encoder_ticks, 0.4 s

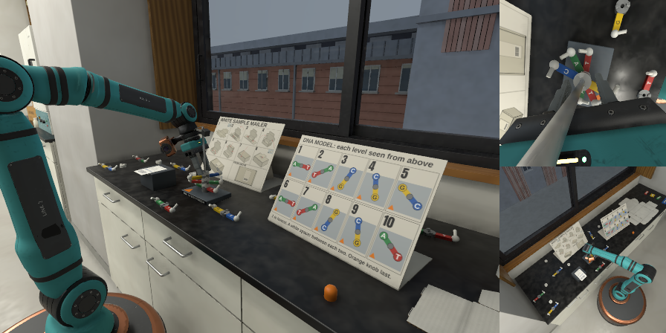R joints -19 -11 118 -22 70 -95, 548 81 906, 18 -31 -93, -86 -50 0, 46. Base. Camera 57 -864 1231, 58 76 -28, 80 -60 -1
1836,1924,3388,1797,2846,973,46,0,0,2048

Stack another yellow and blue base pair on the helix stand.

1836,1921,3369,1800,2867,964,46,0,0,2048
